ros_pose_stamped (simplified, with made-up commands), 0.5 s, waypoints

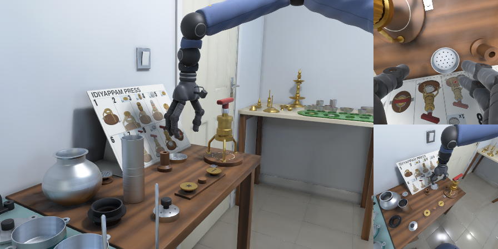R 770 -251 120, 7 -2 -100, 18 98 -1, 87, tips 0 -57 176, 15 53 178, -15 53 178. Base. Camera 183 575 355, 56 -80 -21, -82 -58 1
pose: {position: {x: 0.7702, y: -0.2514, z: 0.1197}, orientation: {x: 0.088, y: 0.995, z: -0.009, w: 0.034}}
gripper: {position: 0.0874}
thumb: {thumb_x: 0.0000, thumb_y: -0.0568, thumb_z: 0.1764}
index: {index_x: 0.0152, index_y: 0.0531, index_z: 0.1782}
middle: {middle_x: -0.0152, middle_y: 0.0531, middle_z: 0.1781}
base: {forward: 0.0000, left: 0.0000, turn_left: 0.000}

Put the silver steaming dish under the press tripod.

pose: {position: {x: 0.7923, y: -0.2293, z: 0.0718}, orientation: {x: 0.120, y: 0.992, z: -0.010, w: 0.041}}
gripper: {position: 0.0898}
index: {index_x: 0.0152, index_y: 0.0552, index_z: 0.1782}
middle: {middle_x: -0.0152, middle_y: 0.0552, middle_z: 0.1781}
base: {forward: 0.0003, left: 0.0003, turn_left: 0.000}
